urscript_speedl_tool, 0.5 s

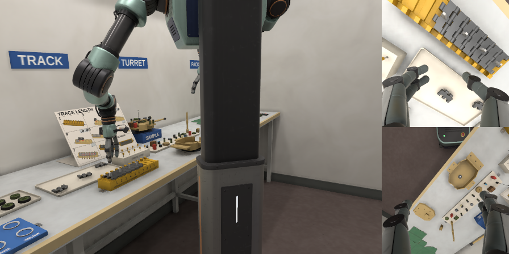R 81 103 1570, 0 100 0, -97 0 -23, 126, tips 0 -75 146, 12 74 147, -12 74 147. L -355 352 1139, 1 100 -2, 5 -2 -100, 64, tips 0 41 145, 12 -40 147, -12 -39 146. Base. Camera 441, 0 20 98, 100 3 0

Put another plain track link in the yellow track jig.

speedl(in_tool([0.000, 0.000, 0.000, 0.00, 0.00, 0.00]), a=5) # right
rq_move(0) # right
set_thumb([0.000, 0.000, 0.000]) # right
set_index([0.000, 0.000, 0.000]) # right
set_middle([0.000, 0.000, 0.000]) # right
speedl(in_tool([-0.099, 0.000, 0.002, 0.01, 0.00, -1.97]), a=5) # left
rq_move(126) # left
set_thumb([0.000, 0.000, 0.000]) # left
set_index([0.000, 0.000, 0.000]) # left
set_middle([0.000, 0.000, 0.000]) # left
set_base([0.000, 0.000, 0.000])
